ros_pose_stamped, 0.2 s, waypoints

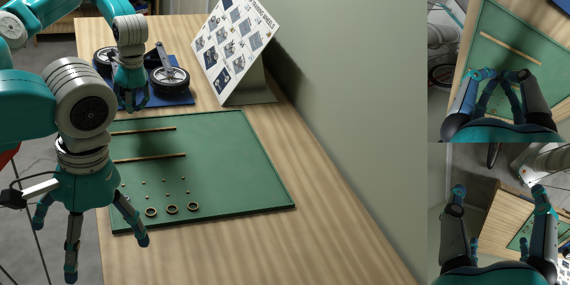R 460 -210 1175, -1 0 -100, -7 100 0, 126, tips 0 -73 123, 72 0 123, 0 72 123, -72 0 123. L 316 373 976, 0 0 -100, -13 99 0, 13, tips 0 13 123, 13 0 122, 0 -13 123, -13 0 122. Base. Camera 666 -617 1677, -10 79 -61, 98 19 9
right_pose: {position: {x: 0.4600, y: -0.2103, z: 1.1746}, orientation: {x: 0.035, y: -0.999, z: 0.001, w: 0.003}}
right_gripper: {position: 0.1261}
right_thumb: {thumb_x: 0.0000, thumb_y: -0.0726, thumb_z: 0.1232}
right_index: {index_x: 0.0724, index_y: 0.0000, index_z: 0.1233}
right_middle: {middle_x: 0.0000, middle_y: 0.0724, middle_z: 0.1233}
right_ring: {ring_x: -0.0724, ring_y: 0.0000, ring_z: 0.1233}
left_pose: {position: {x: 0.3159, y: 0.3734, z: 0.9756}, orientation: {x: 0.066, y: -0.998, z: -0.002, w: 0.002}}
left_gripper: {position: 0.0128}
left_thumb: {thumb_x: 0.0000, thumb_y: 0.0132, thumb_z: 0.1225}
left_index: {index_x: 0.0131, index_y: 0.0000, index_z: 0.1224}
left_middle: {middle_x: 0.0000, middle_y: -0.0130, middle_z: 0.1226}
left_ring: {ring_x: -0.0132, ring_y: 0.0000, ring_z: 0.1222}
base: {forward: 0.0000, left: 0.0000, turn_left: 0.000}

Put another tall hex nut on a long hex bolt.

right_pose: {position: {x: 0.4602, y: -0.2105, z: 1.1744}, orientation: {x: 0.035, y: -0.999, z: 0.001, w: 0.003}}
left_pose: {position: {x: 0.2914, y: 0.4214, z: 0.9763}, orientation: {x: 0.183, y: -0.983, z: -0.003, w: 0.005}}
left_gripper: {position: 0.0000}
left_thumb: {thumb_x: 0.0000, thumb_y: 0.0046, thumb_z: 0.1184}
left_index: {index_x: 0.0000, index_y: 0.0000, index_z: 0.1152}
left_middle: {middle_x: 0.0000, middle_y: 0.0009, middle_z: 0.1152}
left_ring: {ring_x: -0.0003, ring_y: 0.0000, ring_z: 0.1150}
base: {forward: 0.0000, left: 0.0001, turn_left: 0.000}
